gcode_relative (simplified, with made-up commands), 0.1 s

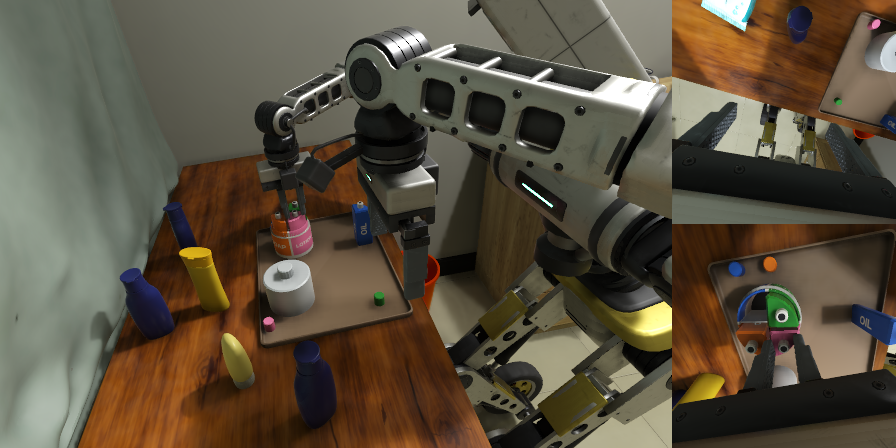R 477 -290 118, -1 -1 -100, -100 -3 1, 24. L 387 115 282, 0 0 -100, 0 -100 0, 110. Base. Camera 505 464 585, -12 -81 -57, -97 22 -11

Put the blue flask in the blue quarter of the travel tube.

T1 G91 G1 X-16.2 Y1.8 Z6.4 A0.1 B-0.3 C1.1 S40.0
